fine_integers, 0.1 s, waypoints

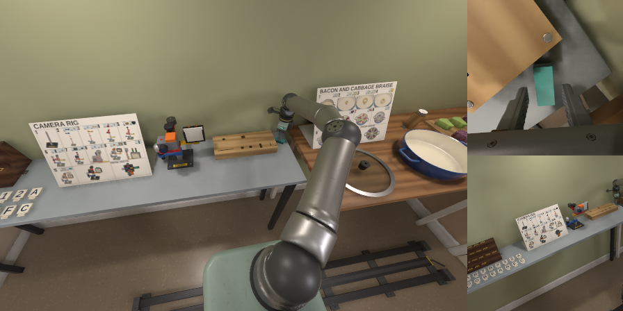R 668 -246 42, 0 0 -100, 82 -57 0, 41. Base. Camera 9 137 721, 64 -11 -76, -17 -99 0
66843,-24572,4205,-27830,-14487,1,4067,0,0,0

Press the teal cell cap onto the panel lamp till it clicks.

66840,-24584,2199,-27914,-14372,42,4067,4,-69,0
